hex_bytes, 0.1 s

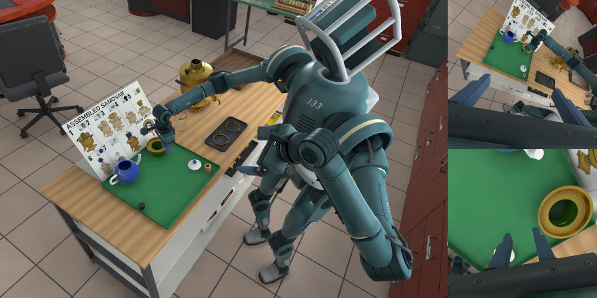R -198 950 900, 1 100 1, -57 0 82, 37. L 113 523 506, -50 66 56, 44 -36 82, 110. Base. Camera 1056, 5 72 69, 100 -7 0

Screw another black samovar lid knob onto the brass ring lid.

83E7D383F7FC7F87AFAA8800800800800800800000800800800
